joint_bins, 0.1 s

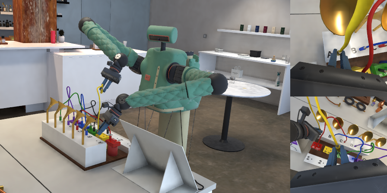R joints 125 9 -111 109 -104 67 -112, 723 189 360, 64 7 -77, 48 -81 33, 12. L joints 106 61 -117 110 -114 42 -139, 844 336 170, 59 -21 -78, -34 -94 -1, 12. Torso joints 613. Base. Camera 1754 1641 780, -66 -71 -25, -74 67 6

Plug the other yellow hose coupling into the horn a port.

128 128 128 128 128 128 128 0 127 127 128 127 127 127 128 0 128 128 128 128
